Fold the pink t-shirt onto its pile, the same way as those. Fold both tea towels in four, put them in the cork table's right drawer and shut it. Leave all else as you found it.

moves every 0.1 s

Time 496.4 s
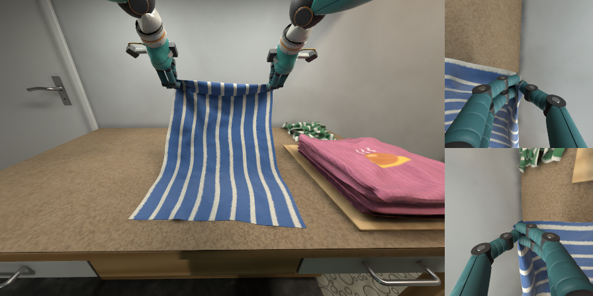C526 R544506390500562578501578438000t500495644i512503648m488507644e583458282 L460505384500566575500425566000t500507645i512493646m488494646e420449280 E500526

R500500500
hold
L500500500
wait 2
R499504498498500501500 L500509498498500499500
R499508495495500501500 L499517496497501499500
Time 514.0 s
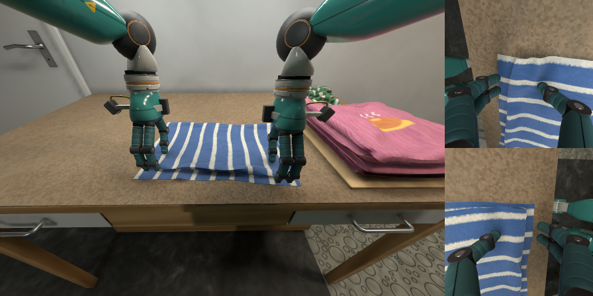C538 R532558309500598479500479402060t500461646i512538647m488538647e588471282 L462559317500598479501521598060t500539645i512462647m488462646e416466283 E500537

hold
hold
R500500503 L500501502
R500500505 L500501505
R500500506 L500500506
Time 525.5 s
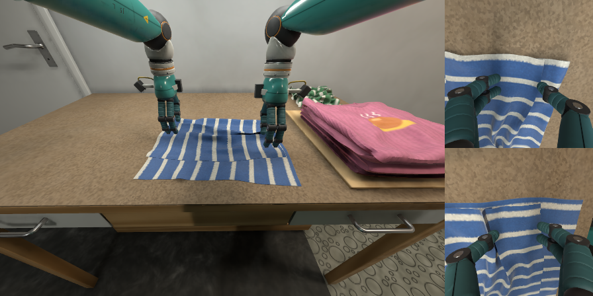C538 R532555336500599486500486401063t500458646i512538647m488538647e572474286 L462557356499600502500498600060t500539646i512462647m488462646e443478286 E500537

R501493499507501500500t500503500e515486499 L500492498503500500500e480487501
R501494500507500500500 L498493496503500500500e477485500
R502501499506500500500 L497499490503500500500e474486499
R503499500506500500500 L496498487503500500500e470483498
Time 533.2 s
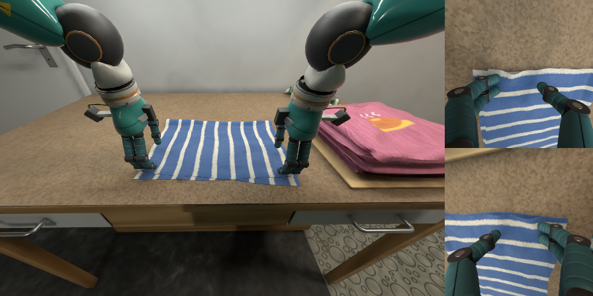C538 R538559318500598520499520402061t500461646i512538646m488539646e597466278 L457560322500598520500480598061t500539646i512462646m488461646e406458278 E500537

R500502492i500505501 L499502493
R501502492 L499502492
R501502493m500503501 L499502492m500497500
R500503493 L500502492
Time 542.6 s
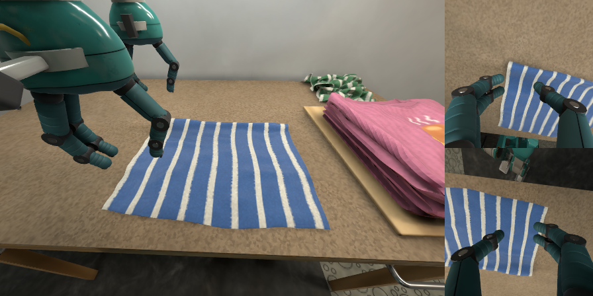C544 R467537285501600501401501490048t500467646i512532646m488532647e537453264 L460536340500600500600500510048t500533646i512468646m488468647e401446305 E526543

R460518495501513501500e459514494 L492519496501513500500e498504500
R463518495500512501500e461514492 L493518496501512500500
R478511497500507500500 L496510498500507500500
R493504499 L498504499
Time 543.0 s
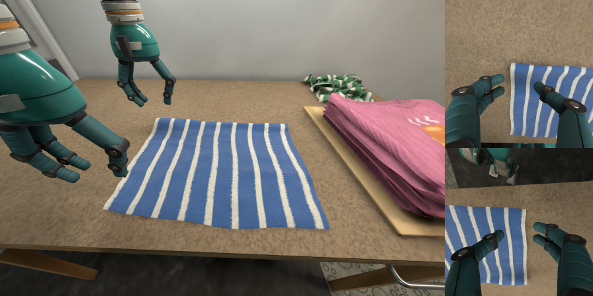C543 R455543283501600501400501504048t500467646i512532646m488532647e521459261 L457542338501600501600499496048t500533646i512468646m488468647e401448305 E526543

hold
hold
hold
hold
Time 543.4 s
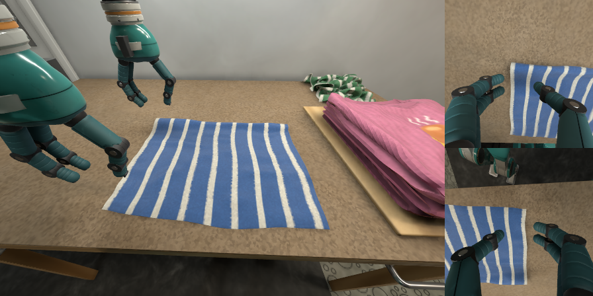C543 R455543283501600501400501504048t500467646i512532646m488532647e521459261 L457542338501600501600499496048t500533646i512468646m488468647e400448305 E526543

R500499500
R499497500 L500499499
R499497500
hold
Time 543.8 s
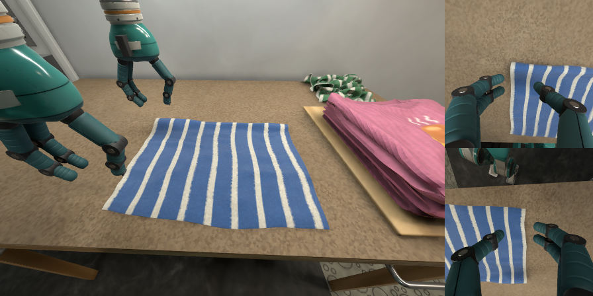C543 R455542283501600501400501504048t500467646i512532646m488532647e521458261 L457542338501600501600499496048t500533646i512468646m488468647e400448304 E526543

hold
R501507500 L500507500
R501514500500500499500 L500514500500500499500
R501516501 L500518500
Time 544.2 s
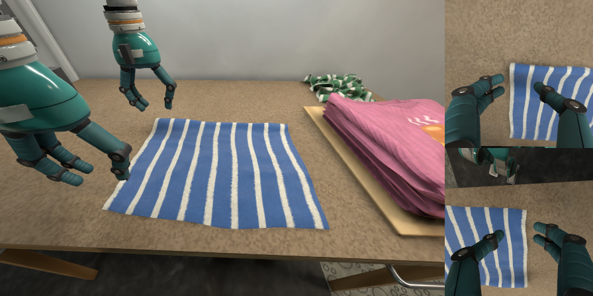C543 R455546283501600501400501504048t500467646i512532646m488532647e520460261 L457546338501600501600499496048t500533646i512468646m488468647e401449305 E526543

R502516501500500498500 L500517501500500498500
R502516501 L500517501
R502516500499500499500 L500516500499501498500
R502517500499500498500 L500516500
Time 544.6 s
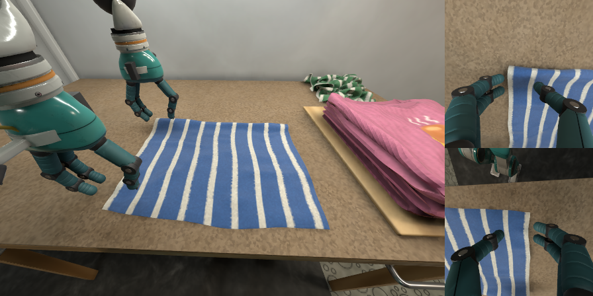C543 R456553284504600500400504504048t500467646i512532646m488532647e519465260 L457553338504600500600496496048t500533646i512468646m488468647e401453306 E526543

R501515501 L500515501500500499500
R501509500 L500510500
hold
R500500500
hold
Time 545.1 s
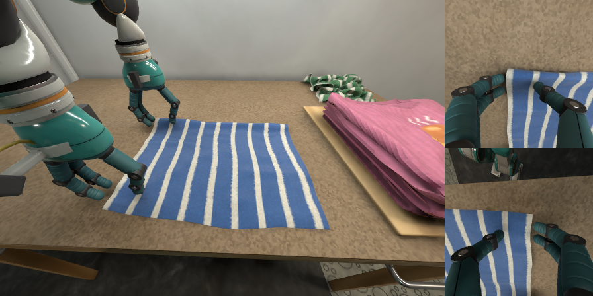C543 R456556284505600500400505504048t500467646i512532646m488532647e518468260 L457557338504600500600496496048t500533646i512468646m488468647e402455307 E526543

hold
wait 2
R500501500 L500501500
R500502500 L500502500
R500502500 L500503500
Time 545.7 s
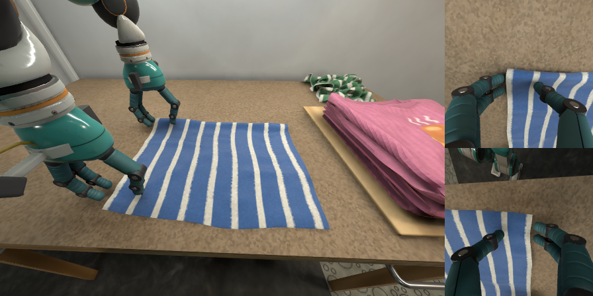C543 R456557284505600500400505504048t500467646i512532646m488532647e517469259 L457557338504600500600496496048t500533646i512468646m488468647e402456307 E526543

L500502500
R500501500 L500502500
R500501500 L500502500
R500502500 L500502500
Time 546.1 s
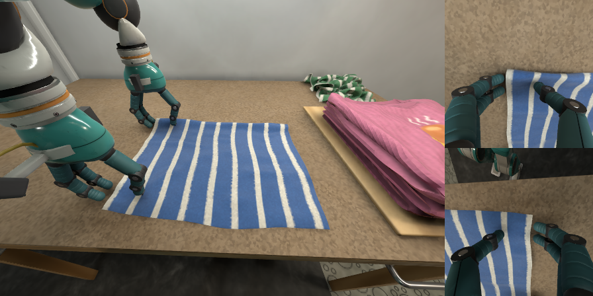C543 R456557284505600500400505504048t500467646i512532646m488532647e517469259 L457558338504600500600496496048t500533646i512468646m488468647e403456307 E526543

L500502500
R500501500 L500502500
R501501500 L500502500
R501502500 L500502500
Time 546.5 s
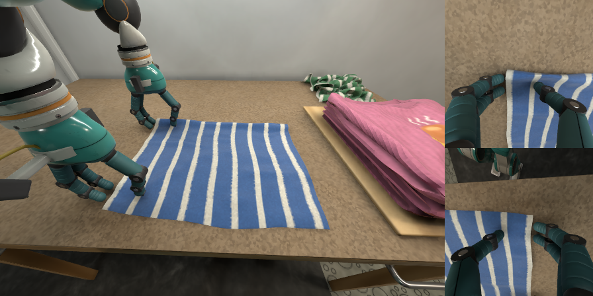C543 R456558284505600500400505504048t500467646i512532646m488532647e517469259 L457559338504600500600496496048t500533646i512468646m488468646e403457307 E526543

R500502500 L500502500
R500502500
L500502500
R500502501 L500502500500500499500
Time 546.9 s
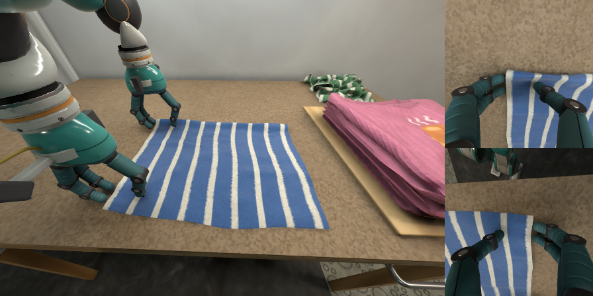C543 R456558284504600500400504504048t500467646i512532646m488532646e517470259 L457559338504600500600496496048t500533646i512468646m488468646e403457307 E526543

hold
hold
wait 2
R501501500t500505500i500496500m500496500 L501502500t500495500i500505501m500504501
R503501500 L502501500i500505500
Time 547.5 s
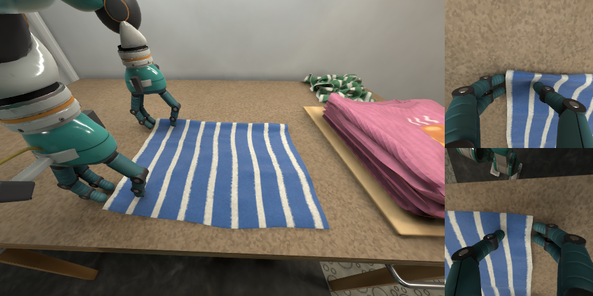C543 R456558284504600500400504504045t500469646i512531646m488531646e518470259 L457559338504600500600496496046t500531646i512468647m488469647e403457307 E526543

R504501501t500505500m500495500 L504501500t500495500m500505500
R504501501t500505500i500496500m500495500 L505502500t500495500i500506500m500506500
R504501500t500505500i500496500 L505502500t500495500i500505500m500506500
R505501500t500505500i500496500m500495500 L505501500t500495500i500505500
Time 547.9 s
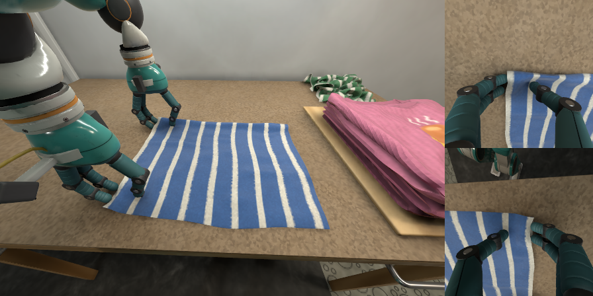C543 R458559284504600500400504504035t500475646i512526646m488528646e519470260 L458559338504600500600496496037t500525646i512475647m488468647e404457308 E526543

R505501501t500505500i500496500 L506501499t500495500i500505500
R504501501t500505500i500496500m500495500 L505501499t500495500i500505500m500507499
R504501500t500505500i500496500m500495500 L505501500t500495500i500505500
R505501500t500505500i500496500m500495500 L504501500t500495500i500505500m500506500
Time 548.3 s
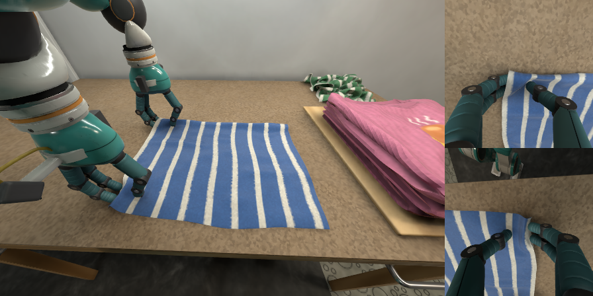C543 R459558284504600500400504504026t500481646i512522646m488525647e520469260 L460559338505600500600495496025t500520646i512480647m488474647e405457308 E526543

R505502500t500505500i500496500m500495500 L504501500t500495500i500505500m500505500
R504502500t500505500i500496500m500495500 L504501500t500495500i500505500m500505500
R504501500t500505500i500496500m500495500 L504502500t500495500i500505500m500506500
R505502500t500505500i500496500m500494500 L504502500t500495500i500506500m500506500
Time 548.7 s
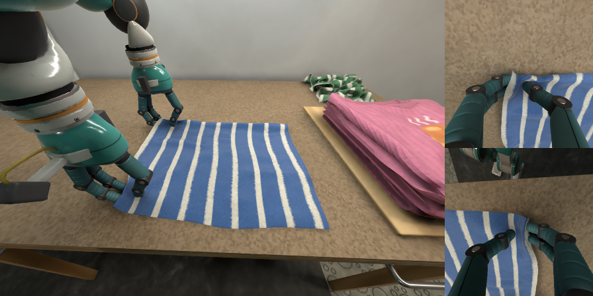C543 R460559284504600500400504504017t500486646i512519646m488522647e522469261 L461559338504600500600496496016t500514646i512485647m488475647e406457309 E526543

R504502500t500505500i500496500m500494500 Lt500495500i500506500
Rt500505500i500496500m500494500 L503501500t500495500i500506500
Rt500505500i500495500 Lt500495500i500506500m500507500
Rt500506499m500493499 Lt500494499i500507499m500507499
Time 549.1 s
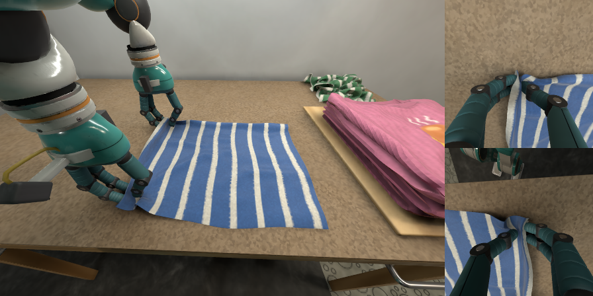C543 R461558284504600500400504504010t500490646i512516647m488519647e522469261 L462559338505600500600495496008t500509646i512489648m488479647e406458309 E526543

R501501500t500506499i500495500m500494499 Lt500494499i500508499m500507499
Rt500506500i500495500m500494500 L500502500t500494499i500503498m500506499
Rt500505500i500495500m500495500 Lt500499499i500503498m500505500
Rt500501500i500499500m500494500 Lm500505500
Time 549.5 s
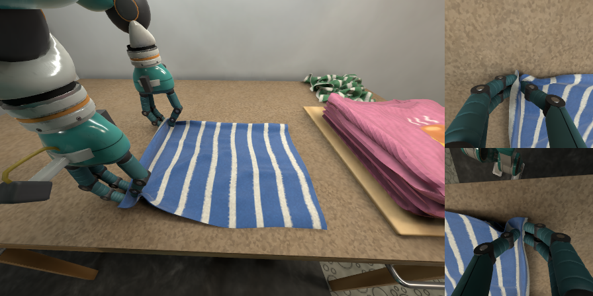C543 R461558284505600500400505504003t500494647i512515648m488514648e522469261 L462559338505600500600495496003t500508646i512489648m488486647e406458309 E526543

Ri500499499m500493499 Lm500505500
Rm500492499 Li500503499m500506500
Rt500501499m500492499 Lm500506500
Rt500504498i500498499m500496498 L500501500i500502499m500506499
Rt500511495i500492497m500491496 Lt500499499m500507499
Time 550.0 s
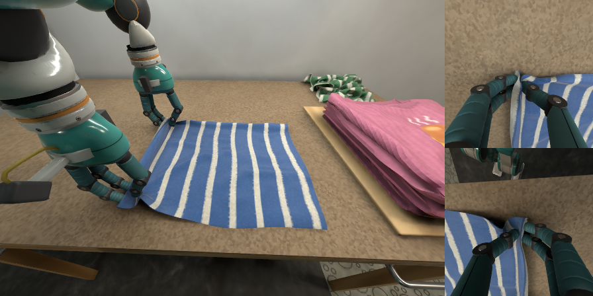C543 R461558283505600500400505504003t500492647i512515647m488511648e522469261 L462559338505600500600495496002t500509646i512490647m488490647e406458309 E526543

R501501501t500517492i500488496m500487494
Rt500520490i500485495m500484493 Lm500506499
Lt500499500m500506500
R500501500
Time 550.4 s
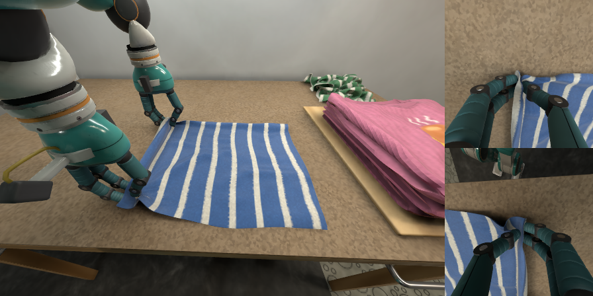C543 R461558284505600500400505504001t500495646i512514647m488511648e522469261 L462559338505600500600495496001t500511646i512490647m488494647e406457309 E526543

Ri500486494 Lt500497499i500503499m500503499
Lt500489495i500508497m500507496
Lt500483492i500513495m500512494
Lt500481490i500515493m500515492
Li500514494m500515493
Lt500482491
R501499500 L500500500
